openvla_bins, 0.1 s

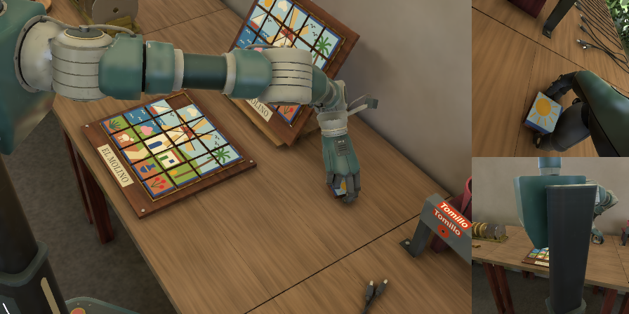R 256 67 1364, -1 69 72, 28 69 -67, 66, tips 15 6 124, 24 87 125, 6 87 125, -10 41 66, -21 39 60. Base. Camera 1848, 1 -71 -71

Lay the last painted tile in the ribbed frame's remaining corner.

128 128 128 128 128 128 135 128 125 128 128 130 128 128 130 128 128 128 128 128 128 128 128 128 128
